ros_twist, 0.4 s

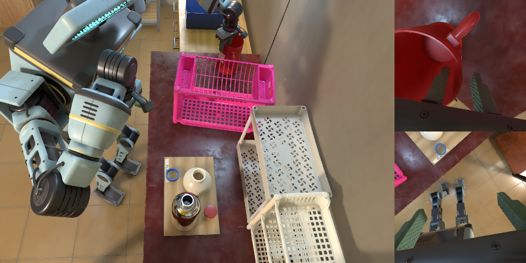R 320 -176 485, 0 0 -100, 0 -100 0, 110. L 408 570 171, -1 0 -100, -50 -87 1, 34. Base. Camera 624 -563 1211, -13 51 -85, 92 38 9

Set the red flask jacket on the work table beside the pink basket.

right_twist: {linear: {x: 0.000, y: 0.000, z: 0.000}, angular: {x: 0.00, y: 0.00, z: 0.00}}
right_gripper: {position: 0.110}
left_twist: {linear: {x: 0.000, y: 0.000, z: -0.001}, angular: {x: 0.00, y: 0.00, z: 0.00}}
left_gripper: {position: 0.000}
cmd_vel: {linear: {x: 0.000, y: 0.000}, angular: {z: 0.000}}
